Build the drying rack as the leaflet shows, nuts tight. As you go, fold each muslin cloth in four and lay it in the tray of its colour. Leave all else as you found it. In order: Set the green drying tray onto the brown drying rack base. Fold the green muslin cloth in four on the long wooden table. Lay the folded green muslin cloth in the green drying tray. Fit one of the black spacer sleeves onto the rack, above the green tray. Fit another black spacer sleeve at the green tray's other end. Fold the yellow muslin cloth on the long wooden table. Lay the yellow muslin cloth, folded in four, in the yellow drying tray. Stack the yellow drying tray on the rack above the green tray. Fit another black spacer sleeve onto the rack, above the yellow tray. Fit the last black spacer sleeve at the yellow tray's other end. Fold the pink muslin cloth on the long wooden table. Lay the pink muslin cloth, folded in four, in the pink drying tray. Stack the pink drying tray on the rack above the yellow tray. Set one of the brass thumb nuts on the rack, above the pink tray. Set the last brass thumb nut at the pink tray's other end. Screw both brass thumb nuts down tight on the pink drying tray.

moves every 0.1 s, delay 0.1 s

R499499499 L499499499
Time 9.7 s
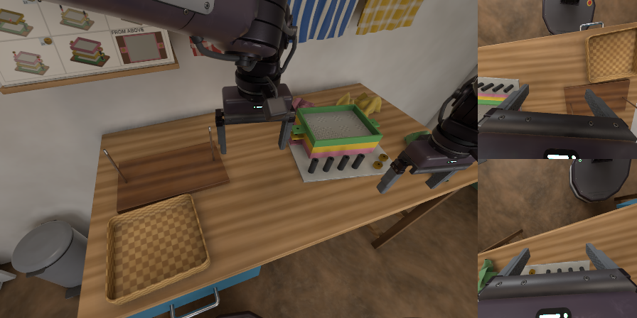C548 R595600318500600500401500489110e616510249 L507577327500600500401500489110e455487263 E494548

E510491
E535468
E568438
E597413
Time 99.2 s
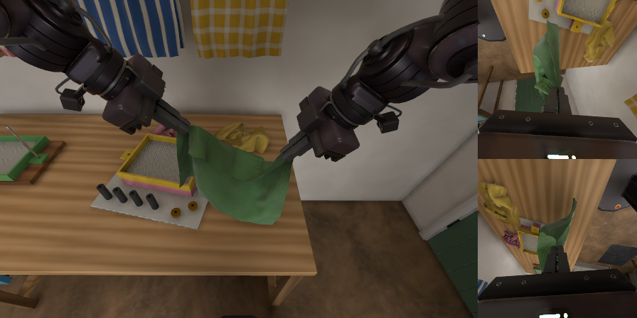C547 R523575321453587515509521403002e617531272 L475563328554582522500474597002e382527266 E500547

R505468499502502506500 L496486489500501498500
R505470499502502506500 L496487489
R504473498501502505500 L497489490500500499500
R503478499501502504500 L498491492
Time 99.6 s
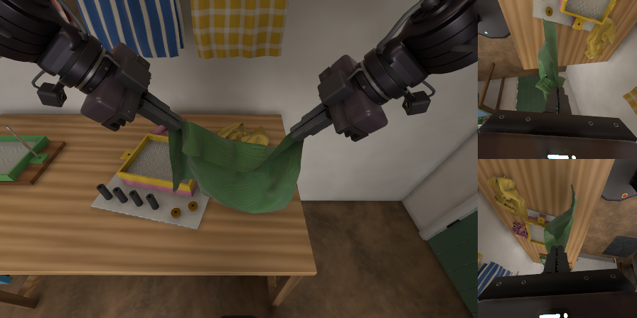C547 R525560321445581520503525403002e620530267 L473557323556580522500474597002e380528263 E500547

R502484499501501503500 L498493494500501499500
R501492499
hold
hold
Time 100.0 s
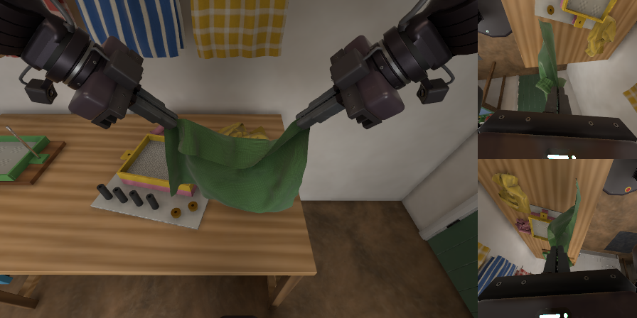C547 R526554322443579521501526403002e621530265 L472555322557579521500474597002e379528261 E500547

hold
hold
L500499498
R500500498
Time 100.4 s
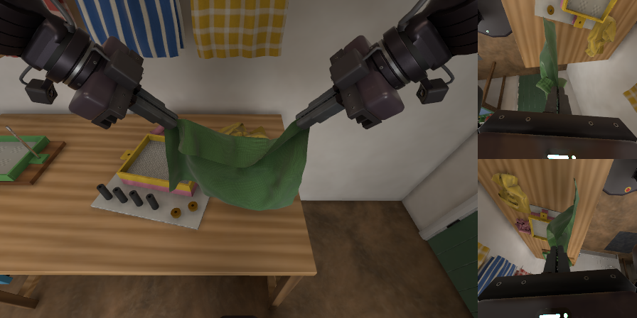C547 R526555321443579521501526403002e621530265 L472555322557579521500474597002e379528261 E500547

hold
hold
hold
hold
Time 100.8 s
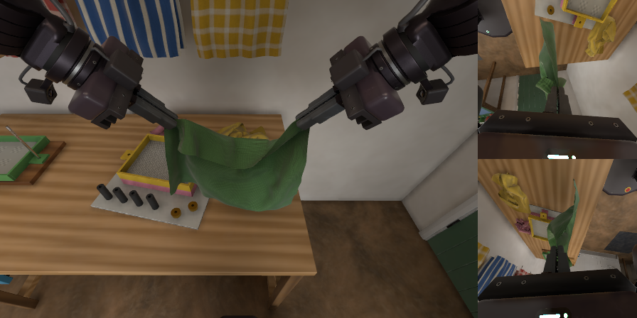C547 R526555321443579521501526403002e621530265 L472555322557579521500474597002e379528261 E500547

hold
hold
hold
hold
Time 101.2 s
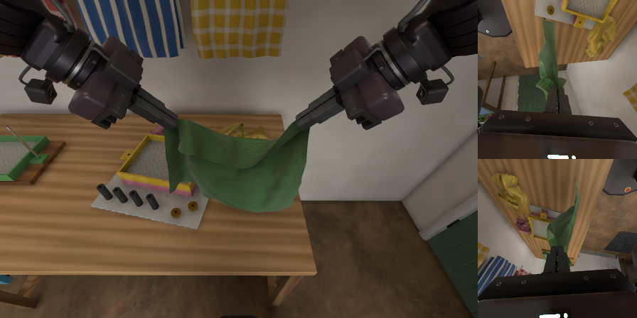C547 R526555321443579521501526403002e621530265 L472555322557579521500474597002e379528261 E500547

hold
hold
hold
hold
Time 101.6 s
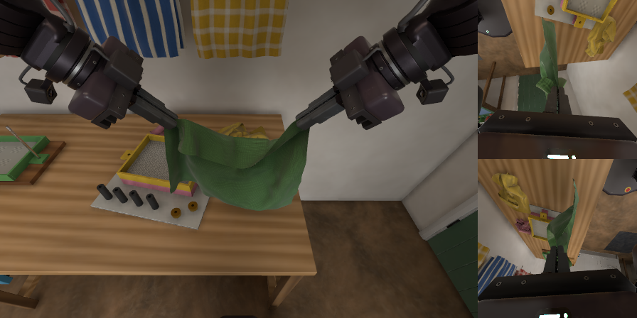C547 R526555321443579521501526403002e621530265 L472555322557579521500474597002e379528261 E500547

hold
hold
hold
hold
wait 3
